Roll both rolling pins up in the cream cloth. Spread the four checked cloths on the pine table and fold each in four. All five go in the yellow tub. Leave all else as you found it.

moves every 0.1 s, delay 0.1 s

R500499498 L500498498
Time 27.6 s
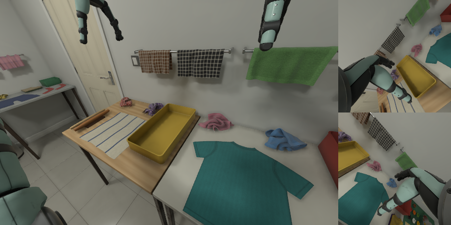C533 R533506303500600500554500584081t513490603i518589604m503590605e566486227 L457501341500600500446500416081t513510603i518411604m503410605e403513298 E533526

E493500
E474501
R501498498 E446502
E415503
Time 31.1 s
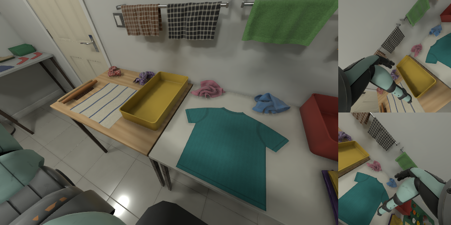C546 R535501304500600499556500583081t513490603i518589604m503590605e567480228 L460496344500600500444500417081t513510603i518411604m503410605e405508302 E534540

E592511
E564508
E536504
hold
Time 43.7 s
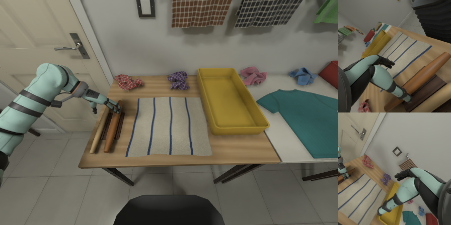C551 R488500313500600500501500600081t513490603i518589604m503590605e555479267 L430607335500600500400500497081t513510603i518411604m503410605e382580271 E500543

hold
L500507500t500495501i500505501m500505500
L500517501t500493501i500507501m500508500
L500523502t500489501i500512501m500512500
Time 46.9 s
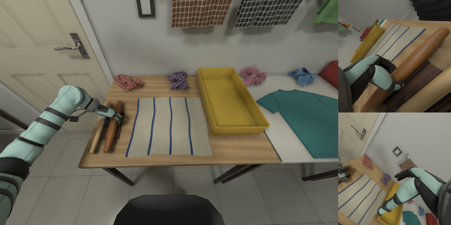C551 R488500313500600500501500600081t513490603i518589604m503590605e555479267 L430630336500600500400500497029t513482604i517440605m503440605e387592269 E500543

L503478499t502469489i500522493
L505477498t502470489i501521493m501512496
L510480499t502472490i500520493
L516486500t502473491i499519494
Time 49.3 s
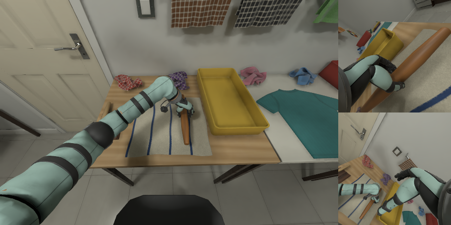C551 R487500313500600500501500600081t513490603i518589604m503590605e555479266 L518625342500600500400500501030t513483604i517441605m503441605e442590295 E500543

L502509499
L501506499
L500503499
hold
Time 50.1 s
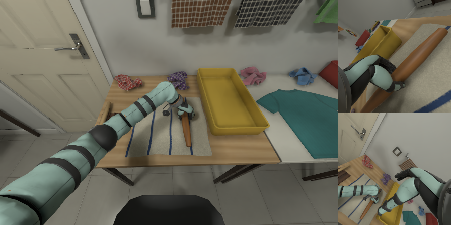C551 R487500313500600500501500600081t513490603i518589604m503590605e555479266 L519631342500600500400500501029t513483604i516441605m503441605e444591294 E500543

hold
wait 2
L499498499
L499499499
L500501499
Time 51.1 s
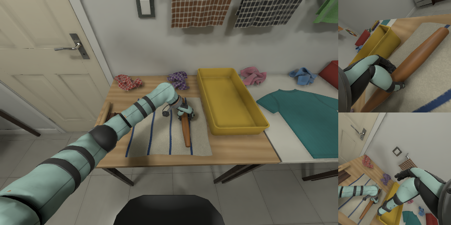C551 R487500313500600500501500600081t513490603i518589604m503590605e555479266 L519632342500600500400500501029t513483604i516441605m503441605e444592294 E500543

hold
Lt501471491
L500499499
L500500499
L500501499
hold
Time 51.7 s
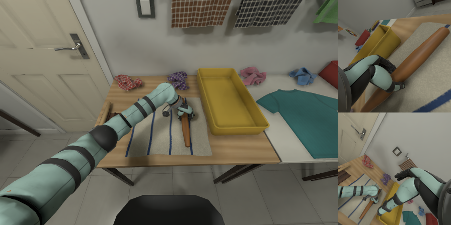C551 R487500313500600500501500600081t513490603i518589604m503590605e555479267 L519632342500600500400500501030t512483605i516441605m503441605e445592294 E500543

L500498499t502470490
Lt502468488i501520493m501511496
hold
hold
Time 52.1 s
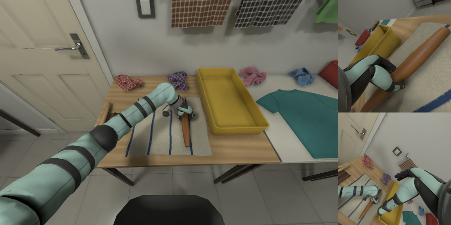C551 R487500313500600500501500600081t513490603i518589604m503590605e555479267 L519632342500600500400500501029t512483604i518441605m503441605e445592294 E500543

hold
hold
L500499499t503473492i498517495m500510497
Lt501488498i499507498m500505499
Lt500501500i500499500m500499500
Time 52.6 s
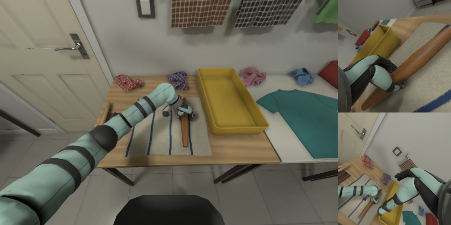C551 R487500313500600500501500600081t513490603i518589604m503590605e555479267 L519632342500600500400500501030t511483604i518441605m504440605e445592294 E500543

hold
Lt500501500i501498500m500498500
Lt500501500i500498500m500498500
Lt500504500i500495500m500496500
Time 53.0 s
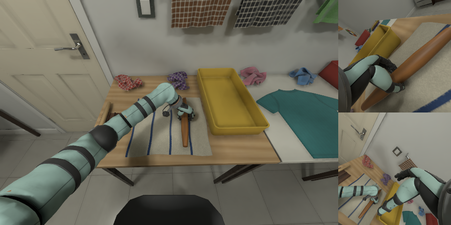C551 R487500313500600500501500600081t513490603i518589604m503590605e555479267 L519632342500600500400500501034t511486605i519439605m504438605e445592294 E500543

Lt501507500i499492500m500493500
Lt502505500i499494500m500495500
Lt502502500
hold
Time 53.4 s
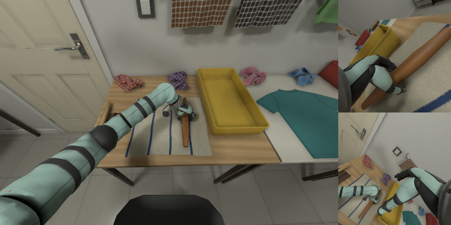C551 R487500313500600500501500600081t513490603i518589604m503590605e555479267 L519632342500600500400500501046t512491605i518432605m504432605e445592294 E500543

Lt500499500
Lt500499500
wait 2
L500491499
L499482499
L499475499
L498473500
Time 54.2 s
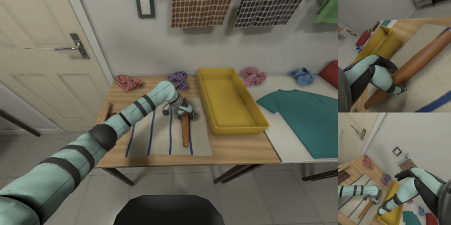C551 R487500313500600500501500600081t513490603i518589604m503590605e555479266 L519629342500600500400500501045t513490605i518432605m504432605e444591295 E500543

L497477499
L493481498
L484485498
L474488497
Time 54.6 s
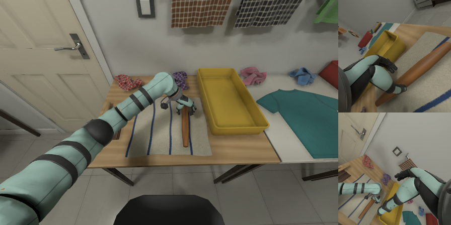C551 R487500313500600500501500600081t513490603i518589604m503590605e555479267 L517619342500600500400500501045t513490605i518432605m504432605e441587297 E500543

L464489497
L456490496
L450491495
L447492495t500499500i500501500m500501500
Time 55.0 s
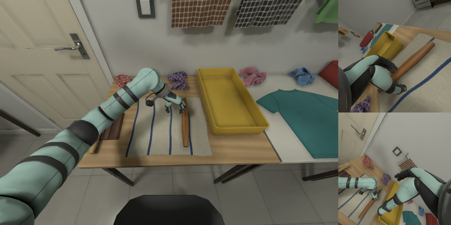C551 R487500313500600500501500600081t513490603i518589604m503590605e555479266 L505615342500600501400500501045t513490605i518432605m504432605e428588296 E500543

L447494496
L447495496
L450497496e469499485
L453498496e473500484
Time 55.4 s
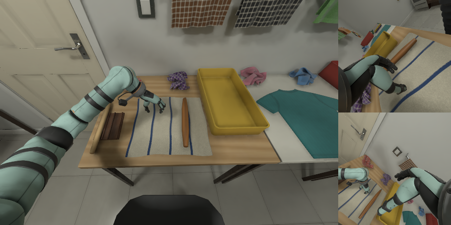C551 R487500313500600500501500600081t513490603i518589604m503590605e555479267 L479612340500600501400500501044t513489605i518433605m504433605e409587290 E500543

L453499495
L451500495499499500500t500499500
L450501495
L449502495500499501500
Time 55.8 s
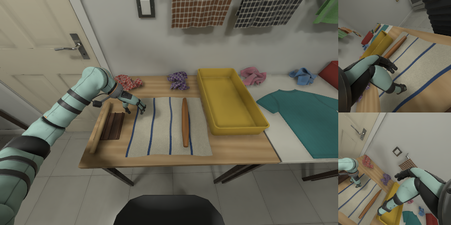C551 R487500313500600500501500600081t513490603i518589604m503590605e555479267 L457612339501600500400501500044t513489605i518433605m504433605e396587282 E500543

L449502495500498501500
L451502496
L455503496500499501500e486497486
L460504496500499501500e490499488
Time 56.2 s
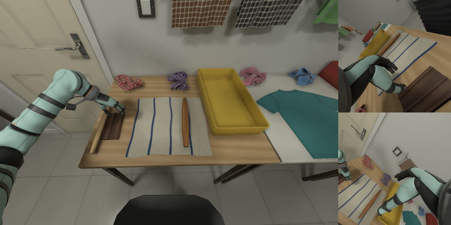C551 R488500313500600500501500600081t513490603i518589604m503590605e556479267 L434614337501600500400501498043t513489605i518433605m504433605e385584273 E500543

L467504497
L473505497500499501500
L481508498
L488511499
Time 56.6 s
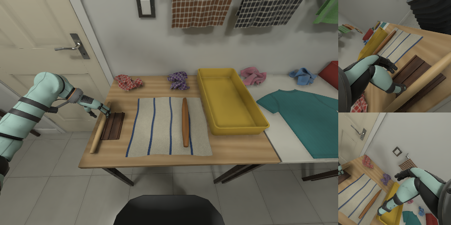C551 R488500313500600500501500600081t513490603i518589604m503590605e556479267 L418616336500600500400500497043t513489605i518433605m504433605e381583268 E500543

L494512499500500500500
L498511499
L500505499
hold
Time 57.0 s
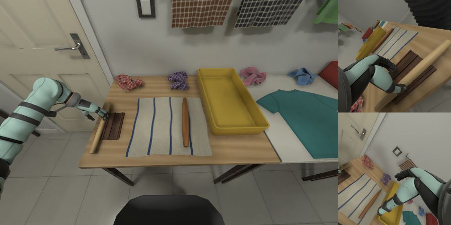C551 R488500313500600500501500600081t513490603i518589604m503590605e556479267 L414622336500600500400500496043t513489605i518433605m504433605e382585267 E500543

hold
hold
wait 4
L501507499
L501515499
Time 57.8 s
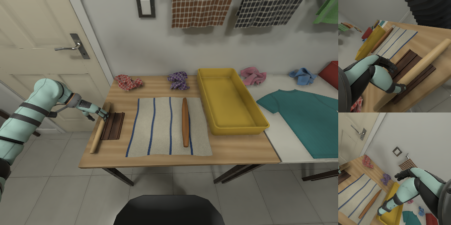C551 R488500313500600500501500600081t513490603i518589604m503590605e556479267 L414622336500600500400500496043t513489605i518433605m504433605e382585267 E500543

L501518499
L500516499
L500509498
hold
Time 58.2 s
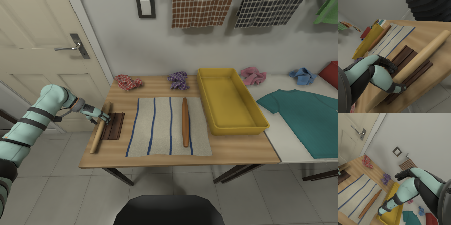C551 R488500313500600500501500600081t513490603i518589604m503590605e556479267 L414630336500600500400500496043t513489605i518433605m504433605e384589266 E500543

L501498499
hold
Lt500497500i500503500m500503500
Lt500492500i500509500m500509500
Lt500488500i500512500m500512500
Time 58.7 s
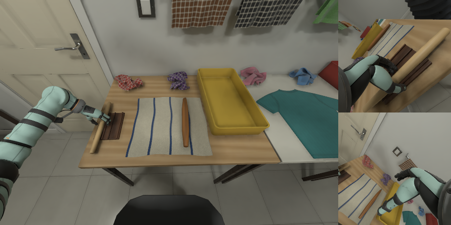C551 R488500313500600500501500600081t513490603i518589604m503590605e556479267 L414631336500600500400500496043t513489605i518433605m504433605e384590266 E500543

Lt500488500i500512500m500512500
Lt500489500i500509500m500512500
Lt500500499i500502500m500502499
Lt500493498i499505498m500504498
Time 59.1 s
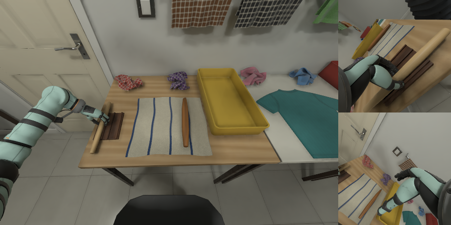C551 R488500313500600500501500600081t513490603i518589604m503590605e555479267 L414631336500600500400500496023t513479605i518444606m504442607e384589266 E500543

Lt501492497i499506497m500503497
Lt501488498i499510498m500507498
Lt501488498i500511498m500508498
Lt501487497i500511497
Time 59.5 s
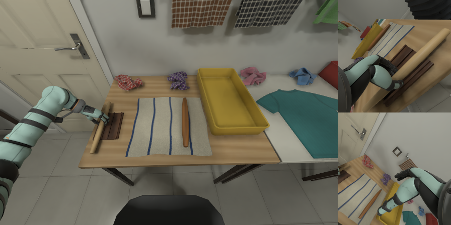C551 R488500313500600500501500600081t513490603i518589604m503590605e555479267 L414631336500600500400500496021t513477604i517445605m504443606e384589266 E500543

Lt501486496i500512496m500508497
hold
Lt501484495i499512496m500508497
L501496499t501483495i499513496
L501491499t501482495i499514496m500509497
